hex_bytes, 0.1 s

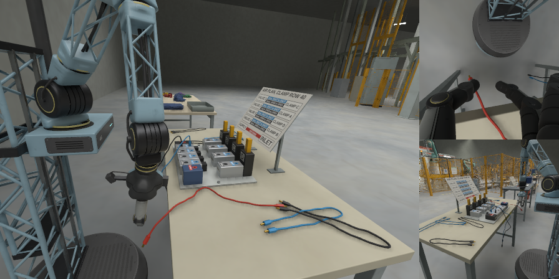R -193 431 511, -17 97 17, -14 -20 97, 32, tips 0 -32 176, 30 121 161, 0 24 178, -30 121 160. Base. Camera 1309, 2 32 95, 100 -5 0

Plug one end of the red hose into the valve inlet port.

7F67FF82782687774DF3B8008A07CC8007D48298007467B38007D981A800800800
